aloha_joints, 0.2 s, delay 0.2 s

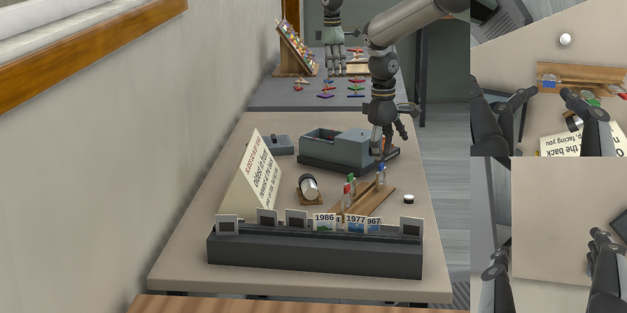R joints 112 76 -129 119 -72 -4 40, 396 -411 197, 0 0 -100, 0 100 0, 126, tips 0 -75 145, 23 74 147, 0 74 147, -23 74 147. L joints 85 47 -116 117 -65 -16 29, 406 230 110, 0 0 -100, 61 79 0, 35, tips 0 28 145, 23 -106 126, 0 -25 147, -23 -103 128. Torso joints 842. Base. Camera 880 1815 702, -6 -94 -34, -100 8 -6
[1.488, 0.826, -2.017, 2.038, -1.135, -0.274, 0.505, 0.28, 0.000, 0.028, 0.145, 0.023, -0.106, 0.126, 0.000, -0.025, 0.147, -0.023, -0.103, 0.128, 1.957, 1.330, -2.259, 2.074, -1.250, -0.070, 0.701, 1.00, 0.000, -0.075, 0.145, 0.023, 0.074, 0.147, 0.000, 0.074, 0.147, -0.023, 0.074, 0.147, 0.842, 0.000, 0.000, 0.000]

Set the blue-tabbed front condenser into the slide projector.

[1.440, 0.813, -2.031, 1.996, -1.086, -0.308, 0.444, 0.28, 0.000, 0.028, 0.145, 0.023, -0.104, 0.128, 0.000, -0.025, 0.147, -0.023, -0.103, 0.129, 1.957, 1.331, -2.259, 2.074, -1.251, -0.070, 0.701, 1.00, 0.000, -0.075, 0.145, 0.023, 0.074, 0.147, 0.000, 0.074, 0.147, -0.023, 0.074, 0.147, 0.842, 0.000, 0.000, 0.000]
